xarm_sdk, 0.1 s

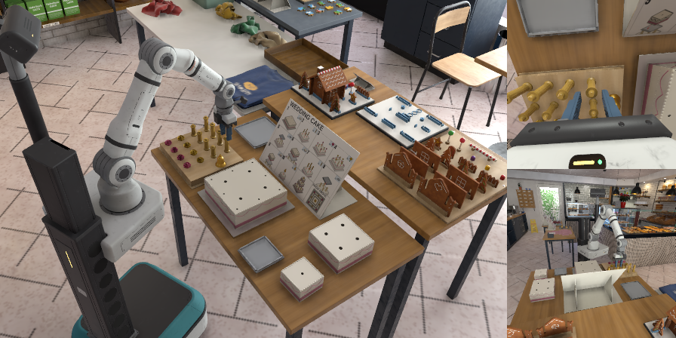R 565 -102 120, 0 -1 -100, -39 -92 1, 38. Base. Camera -712 -1072 1330, 63 41 -66, 55 -84 1
arm.set_servo_cartesian([564.8, -101.7, 119.7, 179.7, -0.4, -22.9])
arm.set_gripper_position(297)
base.move(0.0, 0.0, 0.0)

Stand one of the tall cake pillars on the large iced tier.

arm.set_servo_cartesian([564.5, -101.3, 90.2, 179.7, -0.4, -22.9])
